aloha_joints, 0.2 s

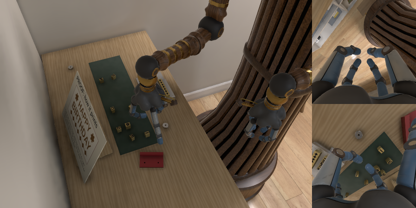R joints -34 9 10 96 -2 -105 30, 550 -17 882, -1 -1 -100, 100 -10 -1, 18, tips 0 -19 163, 145 0 158, 0 19 163, -145 0 158. L joints -5 -50 1 137 1 -87 94, 177 241 874, 0 0 -100, -1 -100 0, 34, tips 0 27 179, 27 0 179, 0 -27 178, -27 0 179. Torso joints 558. Base. Camera 826 639 1844, -27 -57 -78, -91 42 0
[-0.087, -0.872, 0.022, 2.399, 0.018, -1.524, 1.634, 0.17, 0.000, 0.027, 0.179, 0.027, 0.000, 0.179, 0.000, -0.027, 0.178, -0.027, 0.000, 0.179, -0.593, 0.160, 0.169, 1.668, -0.030, -1.833, 0.518, 0.09, 0.000, -0.019, 0.163, 0.145, 0.000, 0.158, 0.000, 0.019, 0.163, -0.145, 0.000, 0.158, 0.558, 0.000, 0.000, 0.000]

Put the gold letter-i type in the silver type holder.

[-0.087, -0.872, 0.022, 2.399, 0.019, -1.524, 1.634, 0.18, 0.000, 0.027, 0.179, 0.027, 0.000, 0.179, 0.000, -0.027, 0.179, -0.027, 0.000, 0.179, -0.610, 0.242, 0.153, 1.552, -0.036, -1.788, 0.558, 0.09, 0.000, -0.019, 0.163, 0.146, 0.000, 0.158, 0.000, 0.019, 0.163, -0.145, 0.000, 0.157, 0.558, 0.000, 0.000, 0.000]
